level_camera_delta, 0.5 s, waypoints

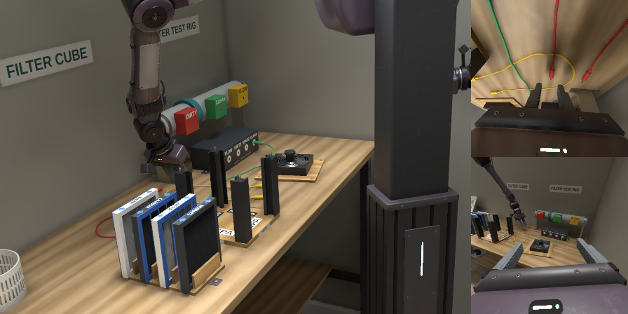R 474 380 1623, -98 7 16, 15 -17 97, 110. L -198 566 1486, 24 87 44, -87 0 48, 32. Base. Camera 1425, -2 33 94, 100 8 0

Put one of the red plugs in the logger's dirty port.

R500500500500500500500 L499543503500499500500 B500500500
